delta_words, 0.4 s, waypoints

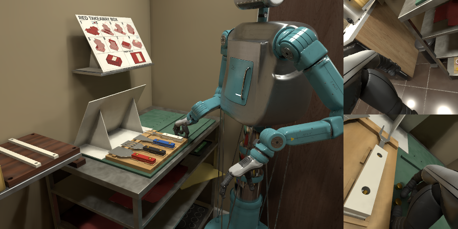R 49 560 1238, -5 100 6, -66 -8 74, 10, tips 18 29 106, 17 65 108, 6 43 74. L 237 548 759, 0 100 0, 96 0 26, 96, tips 15 12 123, 21 -106 124, 4 -106 125. Base. Camera 1432, 0 32 95, 100 0 0

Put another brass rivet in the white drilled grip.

R down 1 near 1 close 7t500505500i501495500m500500500 L right 0 B500500500
